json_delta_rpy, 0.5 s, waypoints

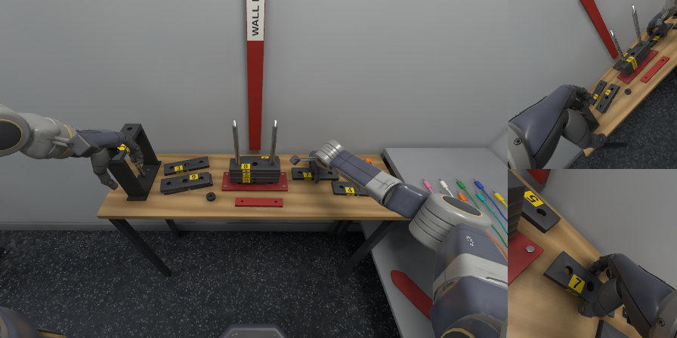R 680 -242 776, 0 -15 -99, 100 -3 0, 68, tips 15 5 124, 24 88 126, 7 88 126, -10 41 66, -21 39 60. L 443 296 1051, 0 -1 -100, -97 26 0, 66, tips 15 -6 124, 24 -87 126, 6 -87 125, -10 -40 66, -21 -40 59. Base. Head 0 48. Camera 113 1 1422, 67 0 -74, 0 -100 0

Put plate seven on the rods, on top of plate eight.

{"right": {"position": {"x": 0.5, "y": 0.2, "z": -0.7}, "grip": 0.49, "thumb": {"thumb_x": 0.0, "thumb_y": 12.0, "thumb_z": 0.0}, "index": {"index_x": -0.2, "index_y": -10.8, "index_z": 0.0}, "middle": {"middle_x": 0.0, "middle_y": -12.0, "middle_z": 0.0}, "ring": {"ring_x": -0.1, "ring_y": 0.1, "ring_z": 0.2}, "little": {"little_x": -0.5, "little_y": 0.1, "little_z": -0.2}}, "left": {"position": {"x": 0.0, "y": 0.2, "z": 0.0}, "grip": 0.68, "thumb": {"thumb_x": -0.1, "thumb_y": -0.2, "thumb_z": 0.0}, "index": {"index_x": -0.4, "index_y": -0.6, "index_z": 0.0}, "middle": {"middle_x": 0.0, "middle_y": 0.2, "middle_z": 0.0}, "ring": {"ring_x": -0.1, "ring_y": 0.1, "ring_z": -0.1}, "little": {"little_x": 0.3, "little_y": 0.0, "little_z": -0.4}}, "base": {"forward": 0.1, "left": 0.0, "turn_left": 0.0}, "head": {"pan": 0.1, "tilt": 0.0}}
